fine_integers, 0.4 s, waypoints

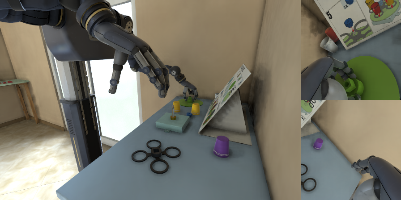R 460 -240 264, 0 0 -100, 97 26 0, 96, tips 15 -12 123, 21 106 124, 4 106 125, -13 107 122, -28 104 102. L 416 468 25, 0 0 -100, -96 -26 0, 31, tips 15 -23 124, 24 -70 125, 6 -69 125, -10 -40 66, -22 -39 59. Base. Camera 634 -495 336, -46 83 -30, 88 47 -4
46011,-23978,26362,19135,24913,21,9600,1495,-1205,12306,2110,10565,12424,396,10633,12532,-1254,10668,12163,-2815,10436,10223,41633,46805,2507,24956,-19071,-42,3113,1508,-2337,12421,2381,-6963,12540,586,-6938,12539,-1039,-4003,6553,-2162,-3945,5919,0,0,0

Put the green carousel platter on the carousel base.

46004,-23962,26367,19134,24913,23,9600,1492,-1200,12307,2112,10562,12425,393,10631,12533,-1256,10666,12164,-2816,10434,10224,41622,46796,5140,24942,-19056,79,1370,1633,-4331,11971,2216,-5918,12309,598,-5884,12202,-1015,-3993,6024,-2022,-3948,5513,-1,0,5
